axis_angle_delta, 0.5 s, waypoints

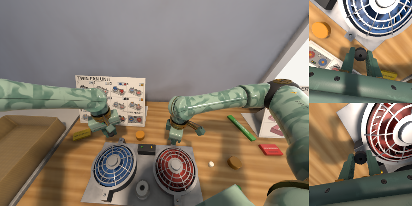R 363 -205 913, 0 0 -100, -79 61 0, 27. L 481 68 932, 0 0 -100, -10 99 0, 25. Base. Camera 143 -28 1385, 70 -25 -67, -34 -94 0

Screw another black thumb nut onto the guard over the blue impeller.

right position: 0.0 0.0 0.0; gripper: 0.0
left position: -1.5 -3.1 -0.6; rotation: 0.01 0.00 1.00 43.9; gripper: 0.0
base: 0.0 0.0 0.0
